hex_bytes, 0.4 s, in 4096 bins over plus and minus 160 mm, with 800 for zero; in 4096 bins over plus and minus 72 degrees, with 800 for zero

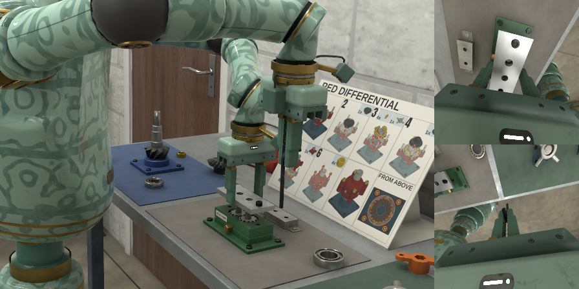R 120 291 959, 0 100 1, 51 0 -86, 5. L 71 454 1228, -1 100 0, -86 0 -51, 56. Base. Camera 540, 1 27 96, 100 -3 0

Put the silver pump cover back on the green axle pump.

800800800800800800FF28008088387FD80E7FD960800800800
